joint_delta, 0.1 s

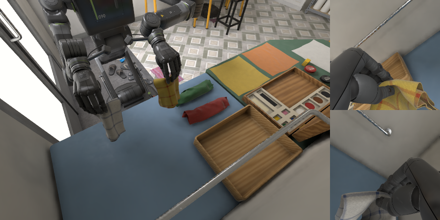R joints 41 13 -9 110 2 -82 16, 608 -234 224, 46 -4 -89, 88 -9 46, 0, tips 15 37 125, 21 51 126, 4 49 126, -13 47 121, -27 49 109. L joints 87 26 -84 102 22 -75 79, 606 34 221, 46 -3 -89, -88 6 -46, 0, tips 16 -37 126, 22 -53 126, 3 -50 127, -13 -47 122, -28 -49 109. Torso joints 266. Base. Camera 992 -210 663, -50 29 -82, 52 85 -2

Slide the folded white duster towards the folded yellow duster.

R524501463488505489524500t501510497i499494498m500497498r500500500 L510523508499524515480500t501479492i498511496m501508496r500500500l500499500 B500500500
